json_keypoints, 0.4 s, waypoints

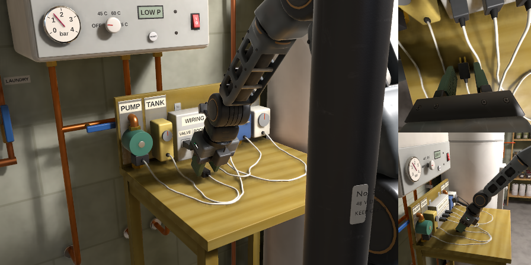R 537 145 29, 52 15 -84, 28 -96 0, 36. Camera -315 355 383, 93 -21 -30, -23 -97 -3
{"arm": {"points": [475.1, 126.9, 129.8, 529.2, 171.8, 28.6, 545.1, 117.7, 28.8]}}

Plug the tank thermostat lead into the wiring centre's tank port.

{"arm": {"points": [473.9, 128.1, 124.7, 528.7, 170.4, 23.4, 543.0, 121.5, 23.6]}}
